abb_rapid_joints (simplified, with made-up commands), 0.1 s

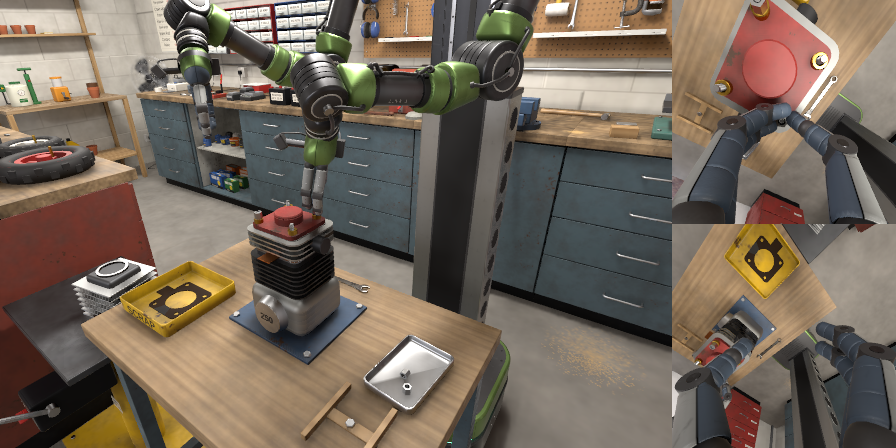R joints 22 15 107 40 -106 121, 535 -335 384, 0 0 -100, -59 -81 0, 70, tips 0 -45 145, 12 43 147, -12 43 146. L joints -25 22 74 39 -112 59, 510 -64 258, 7 -14 -99, -89 -46 0, 2, tips 0 11 146, 12 -1 144, -12 -14 146. Torso joints 830. Base. Camera 1027 395 549, -71 -56 -44, -61 79 -4
T_ROB_R: MoveAbsJ [22.4,14.9,107.1,40.5,-105.8,121.0], v10, fine, tool0;
T_ROB_R: g_MoveTo 70.2;
T_ROB_R: Set_thumb [0.0,-44.7,145.3];
T_ROB_R: Set_index [11.5,42.8,146.8];
T_ROB_R: Set_middle [-11.5,42.6,146.5];
T_ROB_L: MoveAbsJ [-24.7,22.3,73.9,39.1,-112.1,58.7], v10, fine, tool0;
T_ROB_L: g_MoveTo 1.6;
T_ROB_L: Set_thumb [0.0,11.0,146.0];
T_ROB_L: Set_index [11.5,-1.1,143.6];
T_ROB_L: Set_middle [-11.5,-14.3,145.9];
Set_torso [830.2];
Set_base [0.0,0.0,0.0];

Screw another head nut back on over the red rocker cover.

T_ROB_R: g_MoveTo 70.4;
T_ROB_R: Set_thumb [0.0,-44.8,145.3];
T_ROB_R: Set_index [11.5,43.1,146.9];
T_ROB_R: Set_middle [-11.5,42.9,146.5];
T_ROB_L: MoveAbsJ [-24.7,19.6,78.0,40.9,-103.7,73.7], v200, fine, tool0;
T_ROB_L: g_MoveTo 6.3;
T_ROB_L: Set_thumb [0.0,13.0,145.0];
T_ROB_L: Set_index [11.5,-5.1,143.6];
T_ROB_L: Set_middle [-11.5,-18.3,146.0];
Set_base [-0.1,0.0,0.0];
